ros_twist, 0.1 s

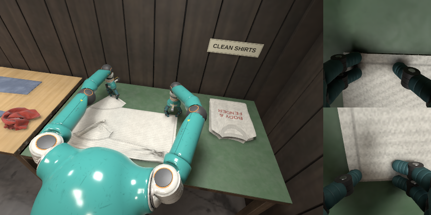R 663 -153 818, 1 0 -100, -12 99 0, 39, tips 0 -29 146, 12 27 146, -12 28 147. L 719 316 820, 6 -4 -100, -44 -90 1, 40, tips 0 29 145, 12 -28 147, -12 -28 147. Base. Camera -145 -250 1652, 71 16 -69, 26 -96 5

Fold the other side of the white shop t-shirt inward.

right_twist: {linear: {x: 0.000, y: 0.000, z: 0.000}, angular: {x: 0.00, y: 0.00, z: 0.00}}
right_gripper: {position: 0.040}
right_thumb: {thumb_x: 0.000, thumb_y: 0.000, thumb_z: 0.000}
right_index: {index_x: 0.000, index_y: 0.000, index_z: 0.000}
right_middle: {middle_x: 0.000, middle_y: -0.002, middle_z: 0.011}
left_twist: {linear: {x: 0.000, y: 0.000, z: 0.000}, angular: {x: 0.00, y: 0.00, z: 0.00}}
left_gripper: {position: 0.040}
left_thumb: {thumb_x: 0.000, thumb_y: 0.000, thumb_z: 0.000}
left_index: {index_x: 0.000, index_y: -0.001, index_z: -0.011}
left_middle: {middle_x: 0.000, middle_y: 0.000, middle_z: -0.011}
cmd_vel: {linear: {x: 0.000, y: 0.000}, angular: {z: 0.00}}
